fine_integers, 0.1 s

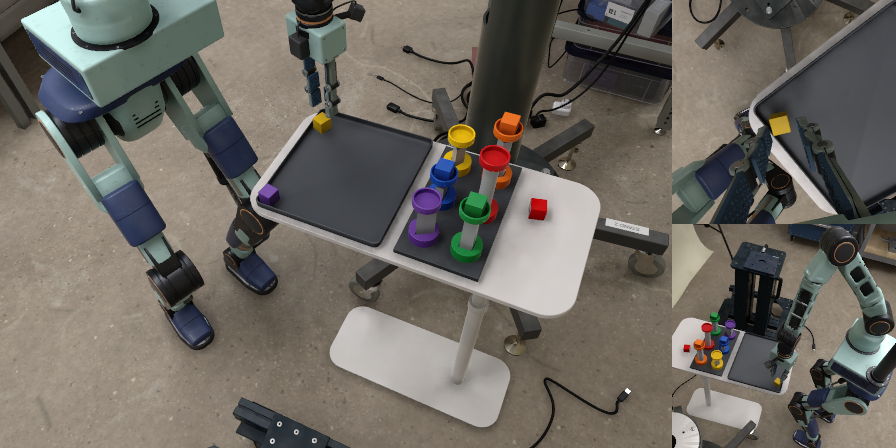R 266 246 778, 0 0 -100, 100 -5 0, 36. Base. Camera 933 -329 1519, -46 40 -79, 71 70 -6
26625,24631,77806,22695,21694,41,3592,0,0,0

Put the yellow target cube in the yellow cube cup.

26015,24440,76852,22744,21687,-31,3592,-13,-15,-1
